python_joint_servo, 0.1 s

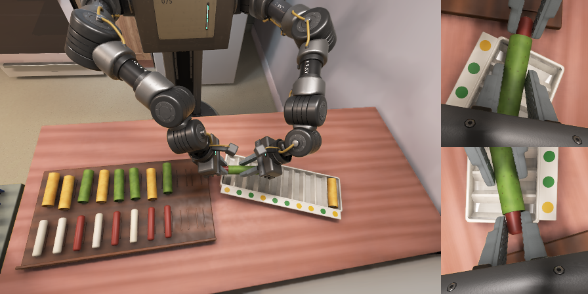R joints 107 2 -121 60 -37 36 -92, 673 37 94, 8 50 -86, 99 -17 0, 18. L joints 107 12 -134 54 -26 60 -115, 685 102 92, -10 -56 -82, -99 17 0, 27. Torso joints 654. Base. Camera 932 -93 725, -46 19 -87, 21 97 10
right.servo_j([1.871, 0.031, -2.104, 1.052, -0.639, 0.630, -1.603])
right.gripper.move(0.018)
left.servo_j([1.868, 0.204, -2.331, 0.941, -0.448, 1.054, -2.001])
left.gripper.move(0.027)
torso.move(0.654)
base.move(0.000, 0.000, 0.000)

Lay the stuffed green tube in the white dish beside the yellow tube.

right.servo_j([1.875, 0.029, -2.106, 1.058, -0.643, 0.624, -1.602])
right.gripper.move(0.031)
left.gripper.move(0.024)
